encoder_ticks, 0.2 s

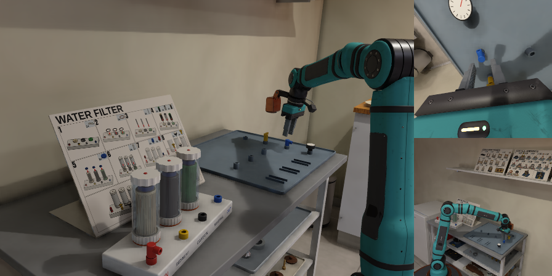R joints 47 6 99 6 68 -43, 542 -477 77, 14 -1 -99, 10 99 1, 34. Camera 10 891 461, 54 -79 -28, -82 -57 4
2579,2120,3178,2118,2826,1562,34

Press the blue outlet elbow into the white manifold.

2580,2123,3182,2115,2816,1559,34
